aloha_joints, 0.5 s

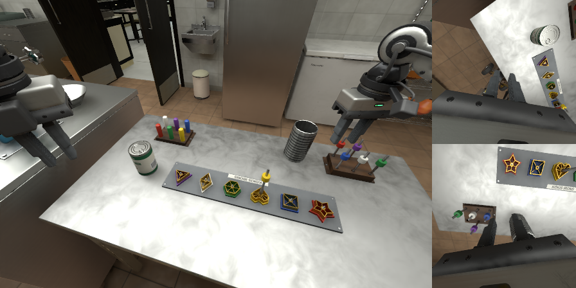R joints 88 56 -78 95 -90 100 32, 466 -299 167, 0 1 -100, -11 99 1, 34. L joints 131 73 -109 127 111 -99 90, 315 285 233, 0 0 -100, 59 -81 0, 20. Torso joints 255. Base. Head 3 43. Camera 123 4 451, 73 4 -68, 5 -100 0
[2.283, 1.281, -1.906, 2.221, 1.941, -1.731, 1.570, 0.18, 1.537, 0.985, -1.363, 1.653, -1.569, 1.749, 0.558, 0.31, 0.255, 0.000, 0.000, 0.000, 0.051, 0.749]

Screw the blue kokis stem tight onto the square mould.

[2.282, 1.281, -1.907, 2.222, 1.939, -1.730, 1.571, 0.18, 1.507, 1.016, -1.416, 1.482, -1.614, 1.669, -0.419, 0.31, 0.256, 0.000, 0.000, 0.000, 0.051, 0.749]
